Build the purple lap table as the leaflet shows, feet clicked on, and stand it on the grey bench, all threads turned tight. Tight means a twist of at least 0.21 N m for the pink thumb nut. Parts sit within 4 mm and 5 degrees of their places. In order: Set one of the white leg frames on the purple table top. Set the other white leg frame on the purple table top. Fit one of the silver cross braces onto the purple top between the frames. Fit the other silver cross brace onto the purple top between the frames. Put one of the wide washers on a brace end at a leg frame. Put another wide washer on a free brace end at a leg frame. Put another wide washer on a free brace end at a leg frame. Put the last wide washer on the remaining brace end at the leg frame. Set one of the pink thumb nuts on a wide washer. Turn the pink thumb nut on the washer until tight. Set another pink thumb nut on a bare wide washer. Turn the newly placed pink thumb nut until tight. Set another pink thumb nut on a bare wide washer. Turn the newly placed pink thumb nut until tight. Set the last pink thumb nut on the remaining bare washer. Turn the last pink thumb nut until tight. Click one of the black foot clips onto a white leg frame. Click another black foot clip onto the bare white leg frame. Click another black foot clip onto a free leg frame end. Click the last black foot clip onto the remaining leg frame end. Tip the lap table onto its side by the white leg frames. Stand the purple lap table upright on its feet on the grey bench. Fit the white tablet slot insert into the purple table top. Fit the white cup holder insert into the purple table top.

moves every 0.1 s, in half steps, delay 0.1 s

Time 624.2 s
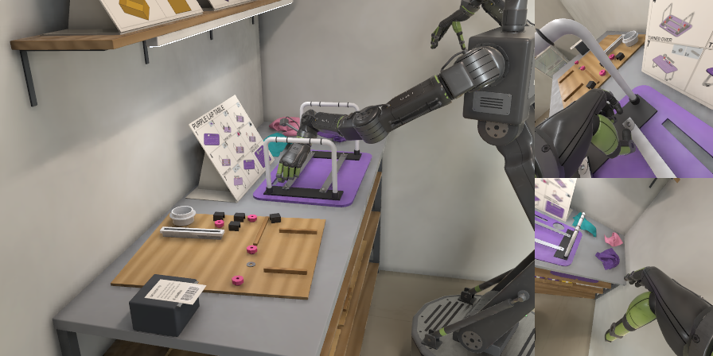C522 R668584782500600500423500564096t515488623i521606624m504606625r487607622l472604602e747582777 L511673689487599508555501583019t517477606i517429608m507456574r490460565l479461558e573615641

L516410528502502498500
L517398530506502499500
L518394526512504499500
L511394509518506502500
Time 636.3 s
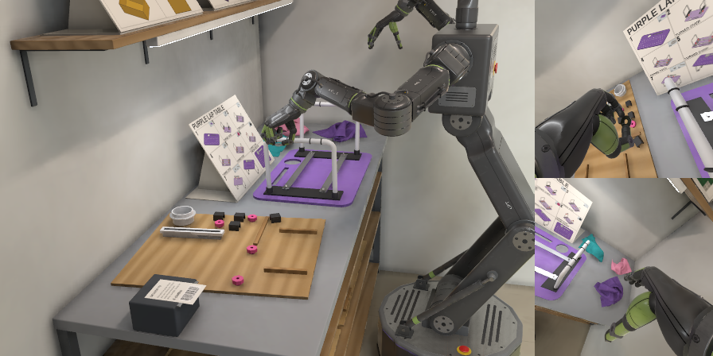C522 R613584802500600500409500542096t515488623i521606624m504606625r487607622l472604602e690583818 L505630652495600501600505491008t518470607i518438608m507456565r490459558l479459552e572597586

L529484601502524500500
L529492601500524502500
L529500603500524502500
L529510601502524502500e468524567
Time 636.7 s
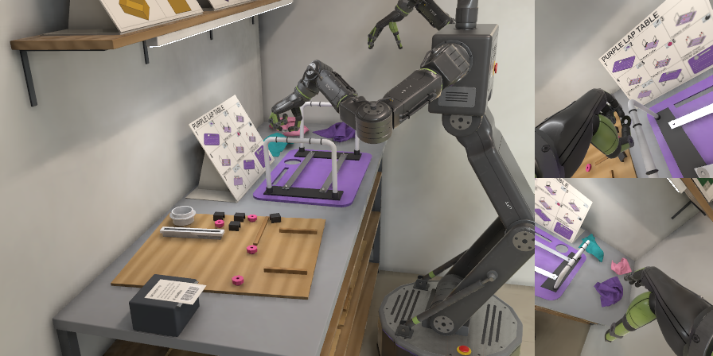C522 R613584802500600500409500542096t515488623i521606624m504606625r487607622l472604602e690582818 L511628675495600502596506474008t518470607i518438608m507456565r490459558l479459552e563604600

L529518599502522502500e474524564
L529526597502522500500e477526570
L527532597502522500500
L527538595502524502500
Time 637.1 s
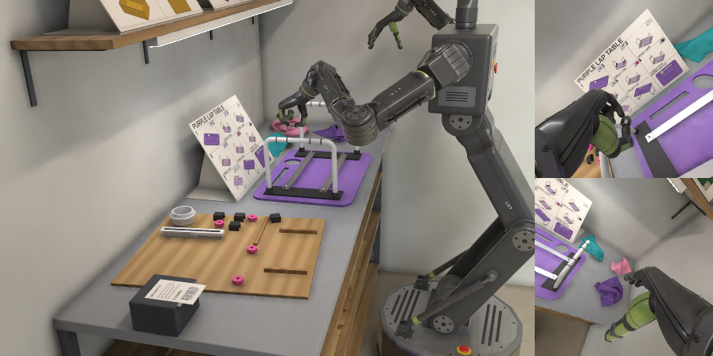C522 R613584802500600500409500542096t515488623i521606624m504606625r487607622l472604602e690583818 L517633698495600504590506457008t518470607i518438608m507456565r490459558l479459552e558610615

L526542591502524502500
L526546589502522502500
L526552587502522502500
L524556585502522502500
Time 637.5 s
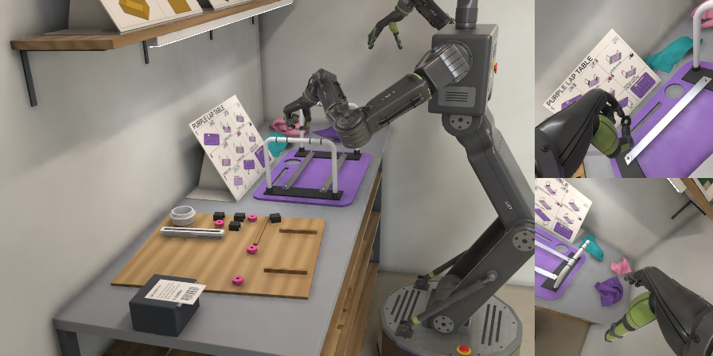C522 R613584802500600500409500542096t515488623i521606624m504606625r487607622l472604602e690583818 L523643719494600505581508442008t518470607i518438608m507456565r490459558l479459552e558617629

L521562576502524502500
L518570564502528502500e508518539
L508568523502524500500
L492554461504516500500
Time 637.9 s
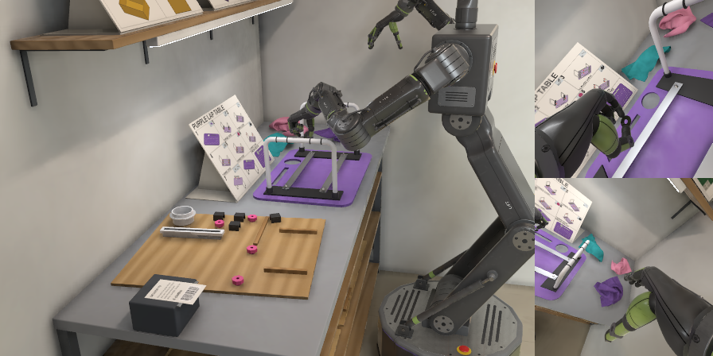C522 R613585803500600500409500542096t515488623i521606624m504606625r487607622l472604602e690582818 L527658735495600507568509427008t518470607i518438608m507456565r490459558l479459552e559621637

L483534428504508500500
L484514434502504500500
L490504457
L496502474
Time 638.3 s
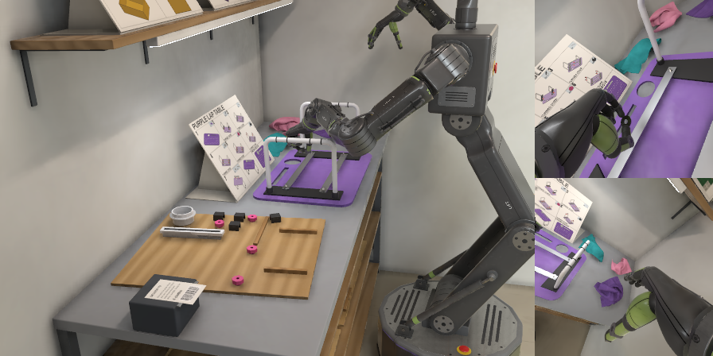C522 R613584802500600500409500542096t515488623i521606624m504606625r487607622l472604602e690582818 L524664723495600508564510424008t518470607i518438608m507456565r490459558l479459552e561621625

L497500486
hold
hold
hold
